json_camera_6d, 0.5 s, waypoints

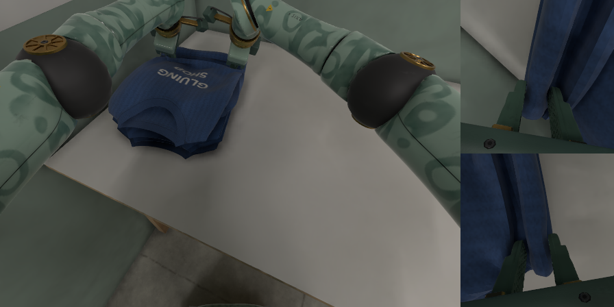R 14 -271 608, -13 3 99, 20 -98 6, 27. L -171 -313 633, -15 0 99, -21 98 -3, 27. Base. Head 0 54. Camera 1228, 0 -58 -81
{"right": {"position": [0.014, -0.271, 0.608], "rotation": [-0.970, -0.211, -0.119, 0.205, -0.977, 0.059], "gripper": 0.027}, "left": {"position": [-0.171, -0.313, 0.633], "rotation": [0.968, 0.208, 0.143, -0.206, 0.978, -0.033], "gripper": 0.027}, "base": [0.000, 0.000, 0.000], "head": [-0.001, 0.948]}

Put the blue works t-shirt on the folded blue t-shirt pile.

{"right": {"position": [0.021, -0.298, 0.616], "rotation": [-0.976, -0.184, -0.118, 0.189, -0.981, -0.035], "gripper": 0.027}, "left": {"position": [-0.164, -0.340, 0.641], "rotation": [0.979, 0.146, 0.143, -0.171, 0.968, 0.181], "gripper": 0.027}, "base": [0.000, 0.000, 0.000], "head": [-0.001, 0.950]}
